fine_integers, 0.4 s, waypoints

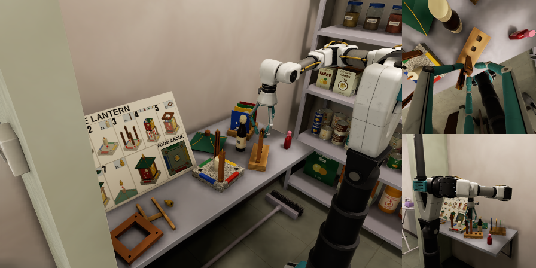R 438 -40 164, 0 0 -100, -86 -51 0, 34, tips 0 -23 199, 20 12 200, -20 11 199. Base. Camera -206 916 808, 64 -58 -50, -67 -75 1
43771,-3965,16379,27282,-15556,50,3369,0,-2323,19940,2016,1157,19962,-2023,1149,19903,0,0,0

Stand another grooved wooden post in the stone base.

43799,-3922,16034,27305,-15560,77,3173,0,-2083,19943,1779,1018,19966,-1884,1061,19906,-8,17,1
